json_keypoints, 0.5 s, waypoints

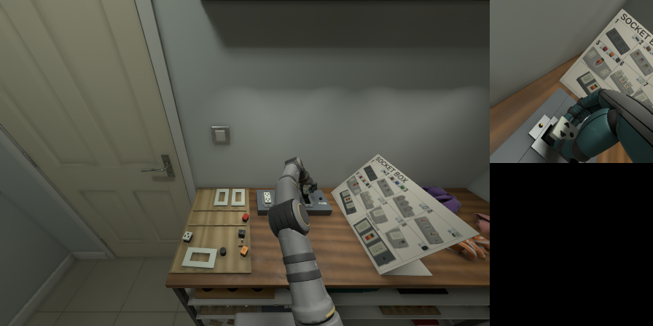R 634 -155 91, 15 1 -99, 2 -100 0, 25, tips 12 20 104, 20 58 105, 5 58 105. Base. Camera 29 158 677, 82 0 -57, 0 -100 0
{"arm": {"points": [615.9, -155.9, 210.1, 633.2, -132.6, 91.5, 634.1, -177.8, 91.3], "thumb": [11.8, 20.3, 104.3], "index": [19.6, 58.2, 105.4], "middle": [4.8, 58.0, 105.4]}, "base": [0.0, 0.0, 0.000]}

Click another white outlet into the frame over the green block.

{"arm": {"points": [616.7, -155.3, 199.4, 633.8, -143.2, 80.3, 633.8, -173.4, 81.1], "thumb": [13.8, 34.3, 101.3], "index": [19.0, 52.1, 104.1], "middle": [4.6, 51.1, 103.2]}, "base": [0.0, -0.6, 0.000]}
